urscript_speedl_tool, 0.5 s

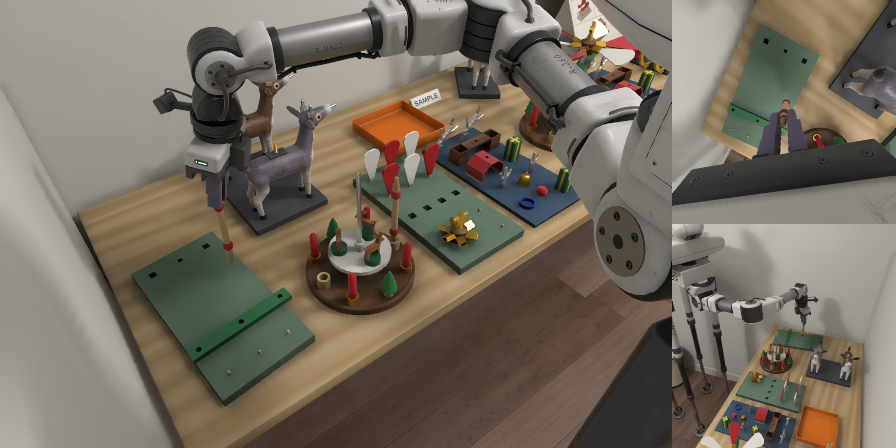R -203 473 589, -21 98 4, 19 0 98, 10. Base. Camera 679, -3 67 74, 100 4 0

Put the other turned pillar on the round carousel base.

speedl(in_tool([-0.221, 0.009, -0.036, -0.02, 0.01, -0.02]), a=5)
rq_move(254)
set_base([0.000, 0.000, 0.000])
